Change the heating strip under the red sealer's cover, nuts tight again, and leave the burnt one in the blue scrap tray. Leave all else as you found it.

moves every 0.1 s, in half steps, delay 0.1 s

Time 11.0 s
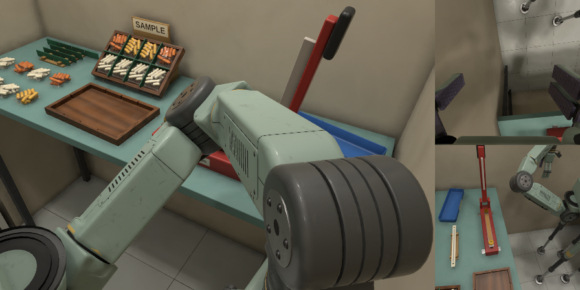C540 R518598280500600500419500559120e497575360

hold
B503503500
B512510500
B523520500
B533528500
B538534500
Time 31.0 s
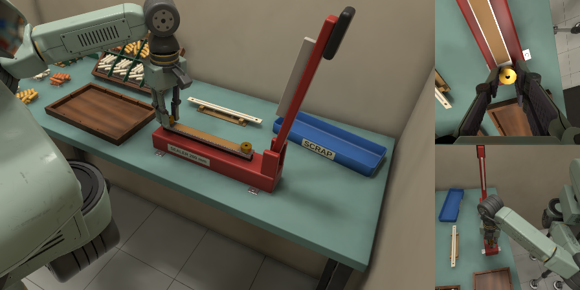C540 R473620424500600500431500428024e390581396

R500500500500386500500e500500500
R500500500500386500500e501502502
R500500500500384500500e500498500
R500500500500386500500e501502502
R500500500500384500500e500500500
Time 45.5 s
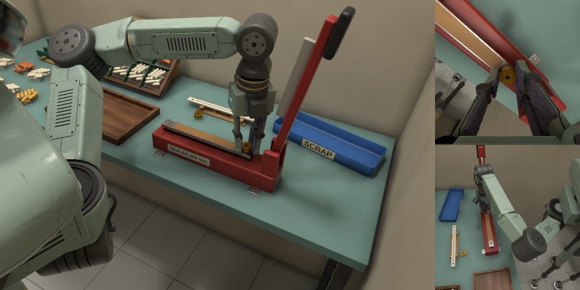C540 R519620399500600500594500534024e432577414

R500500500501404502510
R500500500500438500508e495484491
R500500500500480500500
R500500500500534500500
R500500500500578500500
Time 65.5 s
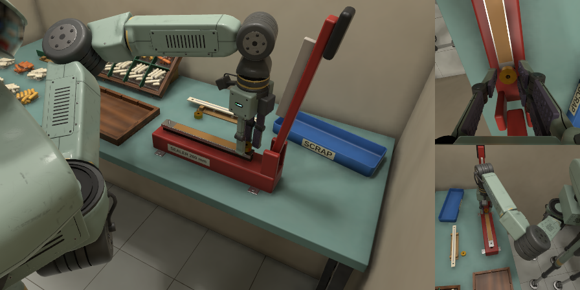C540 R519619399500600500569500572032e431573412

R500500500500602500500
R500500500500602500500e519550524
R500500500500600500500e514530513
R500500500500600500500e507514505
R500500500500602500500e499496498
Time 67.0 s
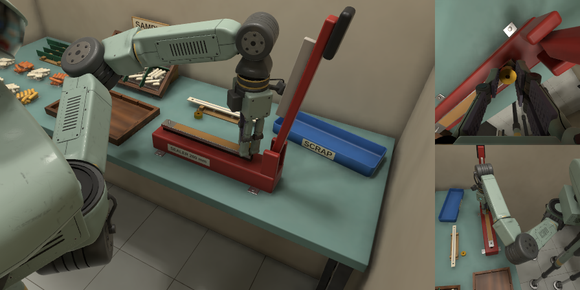C540 R519620399500600500537500407024e435585418

R500500500500402500500
R500500500500400500500e489466483
R500500500500398500500e494480489
R500500500500398500500e502500499
R500500500500398500500e502500499
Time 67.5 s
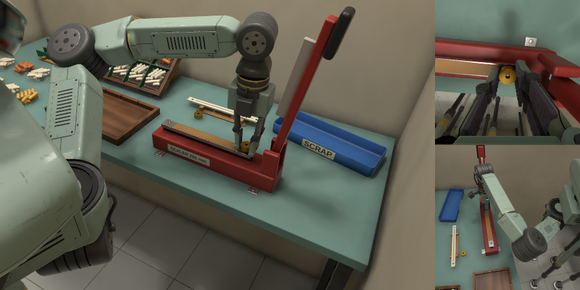C540 R519620399500600500598500479024e432577414

R500500500500400500500e503502501
R500500500501400502500e504504503
R500500500501398502500e502498499
R500500500500398500500
R500500500500404500510e496486493
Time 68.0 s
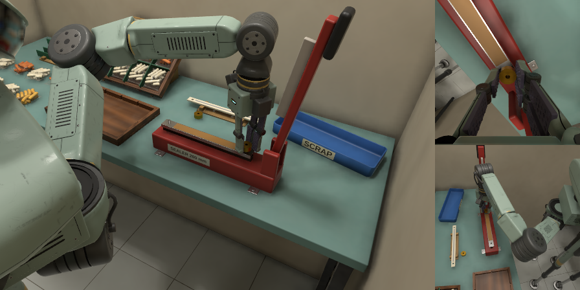C540 R519620399500600500581500558024e432577414

R500500500501438502508e502504504
R499500503500480500500
R500498500500534500500
R500498500500578500500
R500500500500598500500
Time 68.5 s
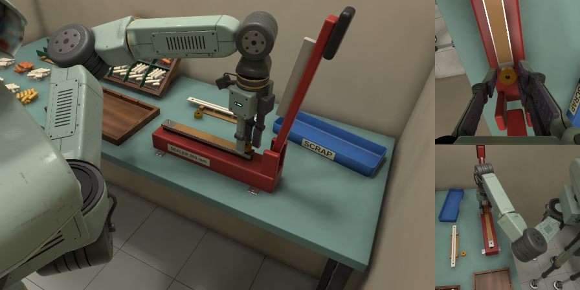C540 R519619399500600500569500572032e432577414

R500502500500600500500e519550524
R500502500500602500500e511526512
R500502500500602500500
R500498500500602500500e500500500
R502500499500602500500e499496498
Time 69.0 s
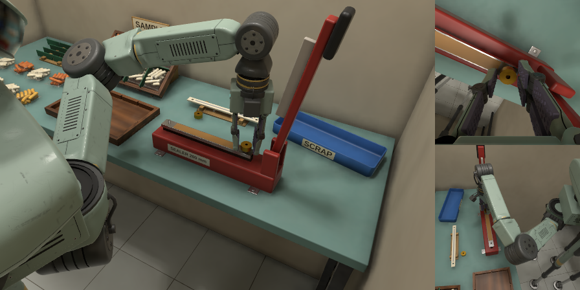C540 R519619399500600500599500488032e435586418

R500500500500602500500e498492496
R500500500500602500500e501504502
R500500500500600500500e500500500
R500500500500596500487e500500500
R500500500500564500500
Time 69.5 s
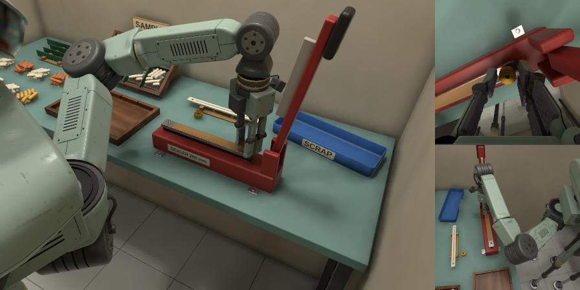C540 R519619399500600500550500413032e435585418

R500500500500526500500
hold
R500500500500490500500
R500500500500456500500
R500500500500420500492
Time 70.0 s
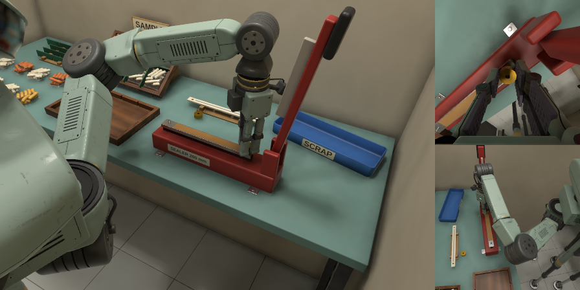C540 R519619399500600500538500407024e435586418

R500500500500402500500
R500500500500398500500e488464481
R500500500500398500500e494480489
R500500500500398500500e500500500
R500500500502400499500e498494496
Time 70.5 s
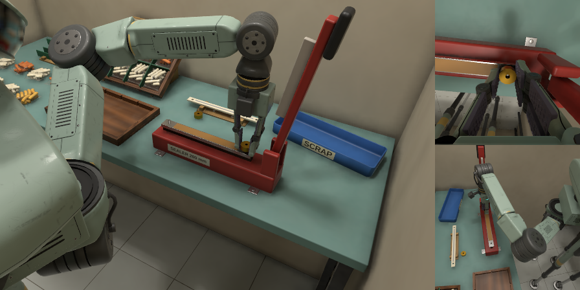C540 R519619399500600500595500470024e432577414

R500500500500398500500e501496497
R500500500500396500500e501494497
R500500500500396500500e503500501
R500500500501400502500
R500500500500408500500e492466480
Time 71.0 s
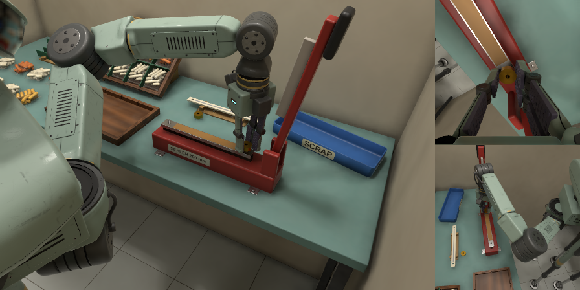C540 R519619399500600500581500558024e432576414

R501496502500440500500
R498494501500476500500
R500496500
hold
hold
R500488500
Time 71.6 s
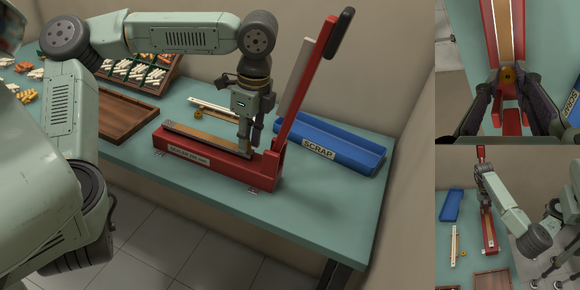C540 R519619399500600500555500583024e431571411

R499478503
R499470512
R499470523
R497482547
R497494572
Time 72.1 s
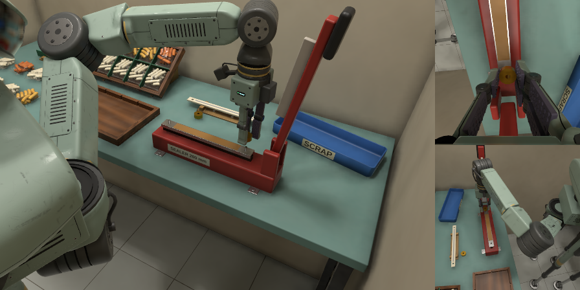C540 R519613402500600500555500583024e431570410

R496510588
R498522587e499530516
R498548564
R499570541
R499582519
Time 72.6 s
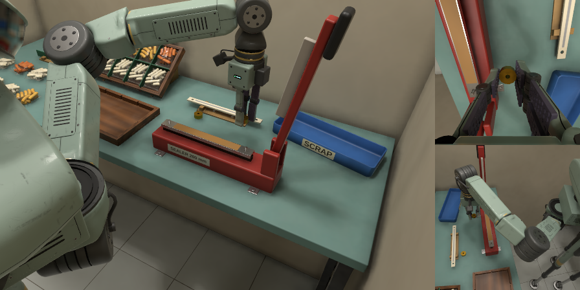C540 R518617421500600499555501583024e431576413

R498580505
R500562500
R500544500
R502528499
R500520500
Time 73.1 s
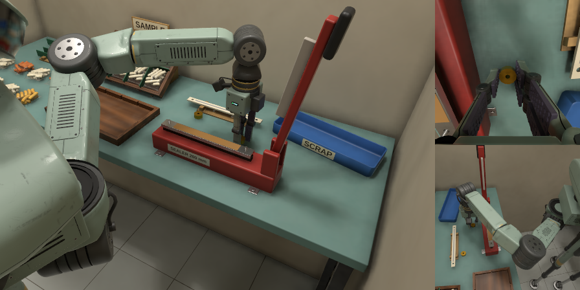C540 R518635424500600500555500583024e429583416

R500510500
hold
hold
R500500500500500500514
hold
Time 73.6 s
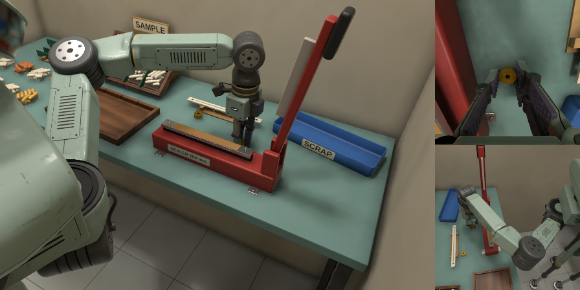C540 R518638424500600500555500583024e428584416

hold
hold
hold
hold
R500494500
R500484500
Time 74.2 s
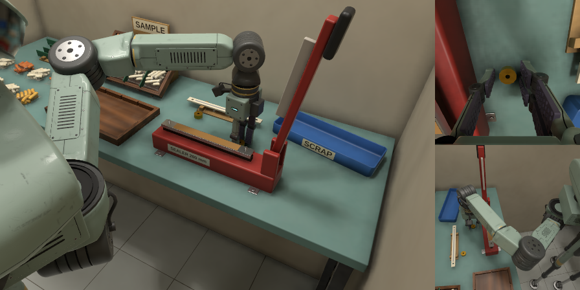C540 R518638424500600500555500583038e428584416

R500462500
R500436500e505480493
R496418497
R487408498
R468420494500498500500
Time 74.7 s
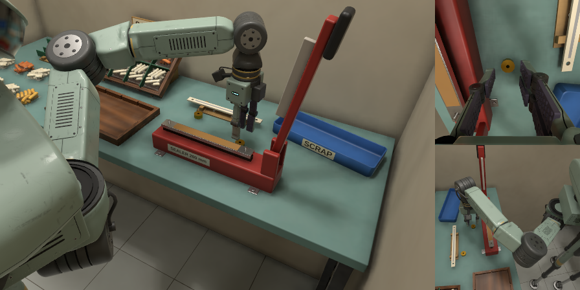C540 R518625424500600500555500583038e429579415

R441444490500494500500
R417470487500492500500
R402488486498492501500
R400498485498492501500e412526478
R407502486498492501500e420536481
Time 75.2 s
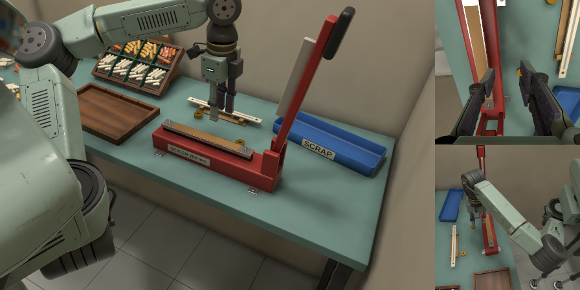C540 R501612421501600501551499586038e415574408

R424502488e435526480
R450502490499496503500e459512483
R473502496
hold
hold
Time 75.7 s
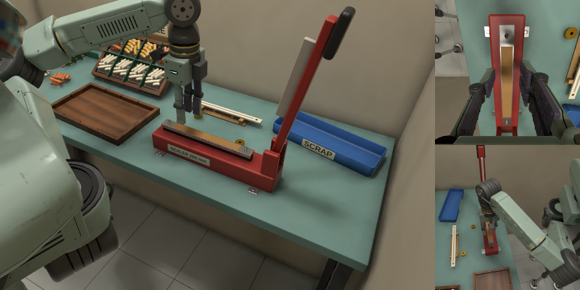C540 R484612418500600500547500588038e400580403

R500500500
hold
R500506500
R500518500
R500532500
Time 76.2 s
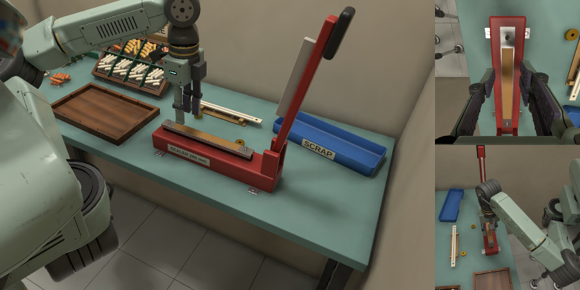C540 R484613418500600500547500588038e400580403

R500540500
R499538498
R499532498
R500522500
hold
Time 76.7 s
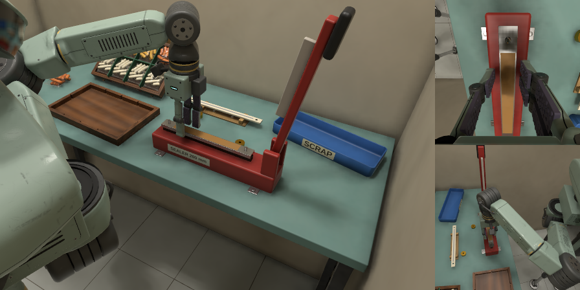C540 R484622418500600500547500588038e398584404

R500502500
R500500500500500500481
hold
hold
hold
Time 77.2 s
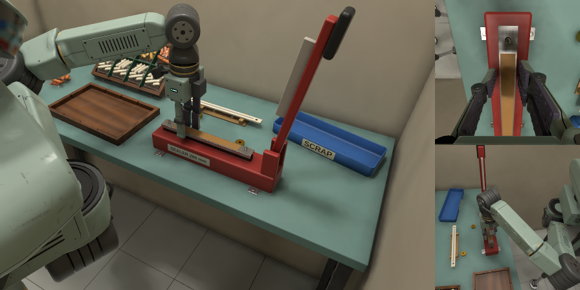C540 R484623418500600500547500588030e398584404

hold
hold
hold
hold
R500500500500500500490
hold
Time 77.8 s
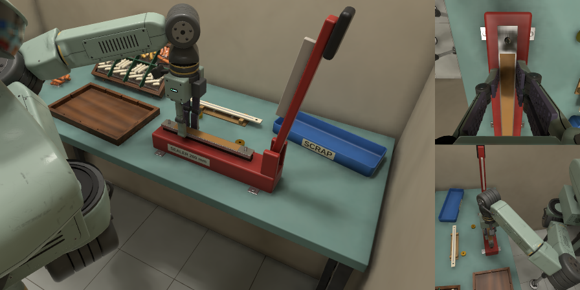C540 R484623418500600500547500588025e398584404

hold
hold
hold
R500486500
R501470502
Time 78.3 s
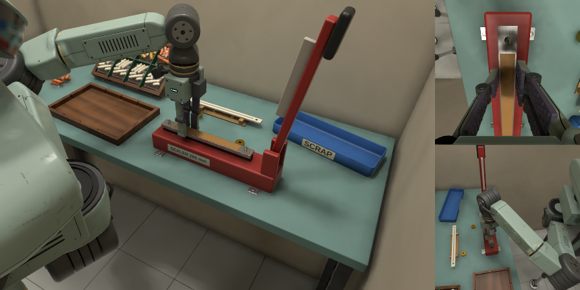C540 R484623418500600500547500588025e398584404

R505452504
R510446511
R527460531
R546482553e553494529
R560500572
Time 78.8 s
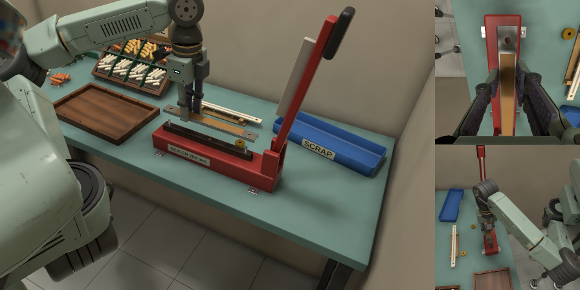C540 R487612421500600500547500588025e403578404

R567510580
R561534574
R548562558
R529586534
R513596516
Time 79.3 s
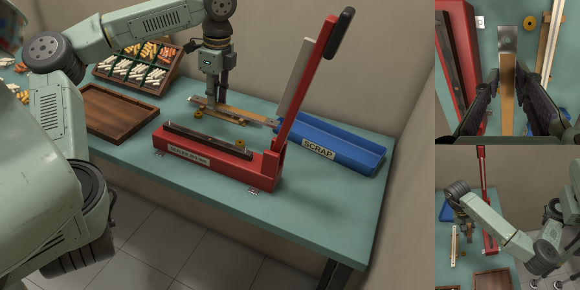C540 R502618439499600499547501588025e419581413

R502580504
R500556500e489534508
R499536498
R499524498
R500512500
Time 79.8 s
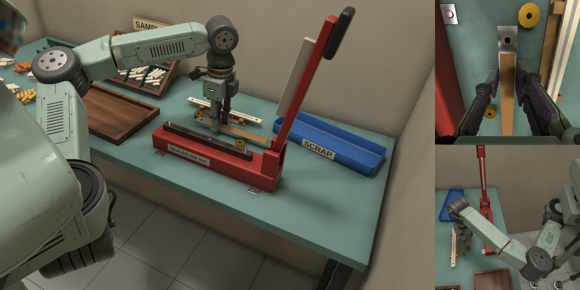C540 R503637441499600500547500588025e418590416

hold
hold
hold
R500500500500500500513
hold
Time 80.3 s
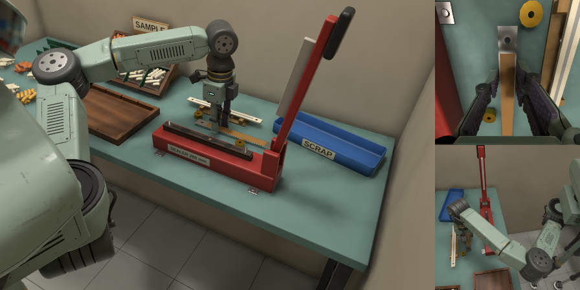C540 R503638441500600500547500588025e418591416

hold
hold
hold
hold
R500494500
R500484500
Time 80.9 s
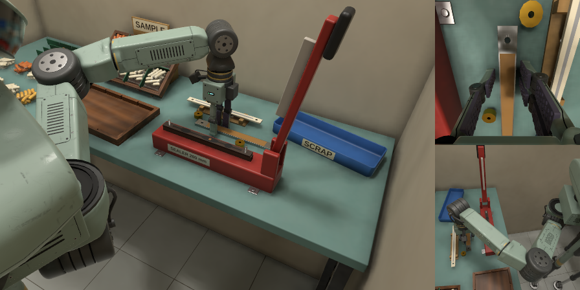C540 R503638441500600500547500588038e418591416

R500464500
R500442500
R498424496
R495410494
R485418483500500500493
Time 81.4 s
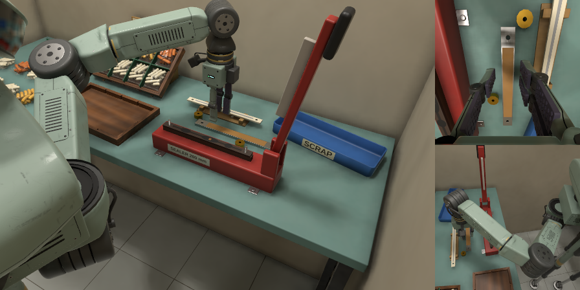C540 R503622441500600500547500588038e420583414

R470438464
R453460445e453486475
R442482433e439498473
R441496429
R445502434
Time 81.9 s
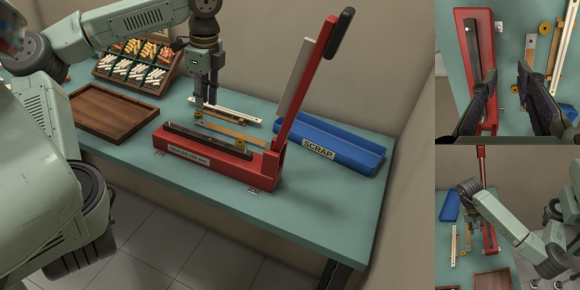C540 R493612428500600501547499588031e411579408

R454502447
R470502464
R483502480
hold
hold
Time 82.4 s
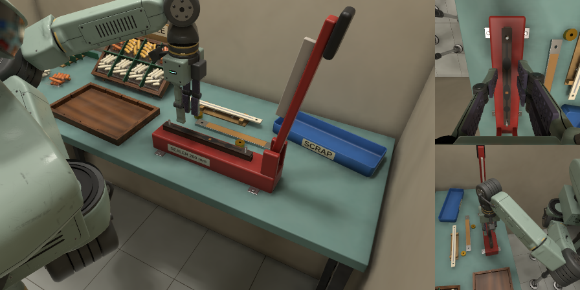C540 R484612418500600501547499588031e400579402

hold
R502512499
R501526497
R499538498
R498540501
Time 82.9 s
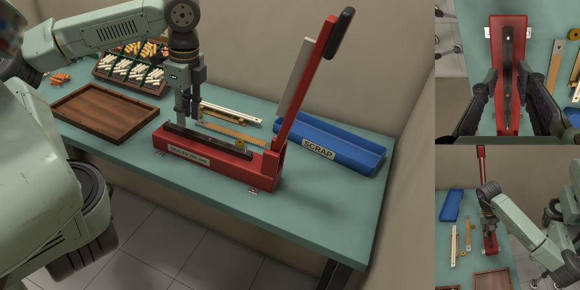C540 R484617418500600500547500588031e399581403

R500536500
R500528500e494520505
R499516498
hold
R500500500
